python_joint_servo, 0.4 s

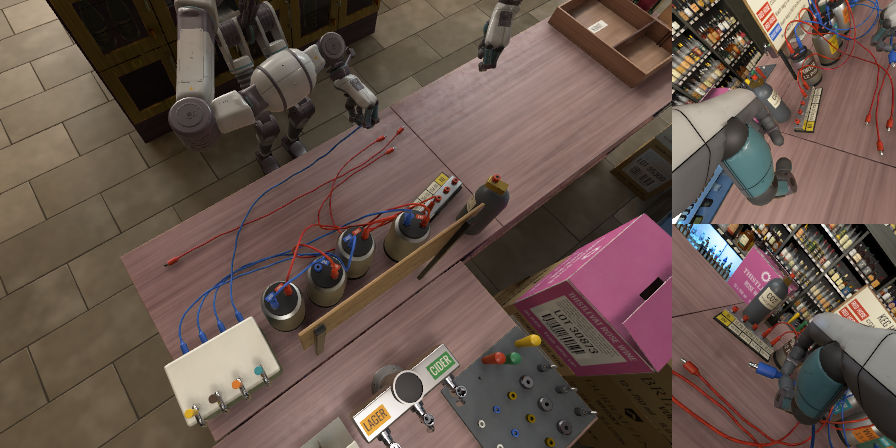R joints 107 36 -84 131 26 -96 72, 657 -8 195, 33 -15 -93, 93 22 30, 0, tips 24 46 133, 28 65 136, 9 56 78. L joints 147 70 -109 98 110 -59 -16, 738 385 323, 0 0 -100, -75 66 0, 11, tips 24 -36 133, 26 -80 135, 9 -55 93. Torso joints 415. Base. Camera 1218 -566 1184, -31 27 -91, 58 81 4
right.servo_j([1.866, 0.624, -1.464, 2.288, 0.453, -1.677, 1.264])
right.gripper.move(0.000)
right.move_thumb(0.024, 0.046, 0.133)
right.move_index(0.028, 0.065, 0.136)
right.move_middle(0.009, 0.056, 0.078)
left.servo_j([2.559, 1.213, -1.906, 1.710, 1.921, -1.038, -0.288])
left.gripper.move(0.011)
left.move_thumb(0.024, -0.036, 0.133)
left.move_index(0.026, -0.080, 0.135)
left.move_middle(0.009, -0.055, 0.093)
torso.move(0.415)
base.move(0.000, 0.000, 0.000)

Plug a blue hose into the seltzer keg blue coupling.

right.servo_j([2.010, 0.722, -1.490, 2.258, 0.456, -1.560, 0.973])
right.move_thumb(0.025, 0.058, 0.127)
right.move_index(0.030, 0.055, 0.130)
right.move_middle(0.009, 0.056, 0.079)
left.servo_j([2.563, 1.214, -1.904, 1.711, 1.921, -1.042, -0.286])
left.move_middle(0.008, -0.055, 0.092)
torso.move(0.412)
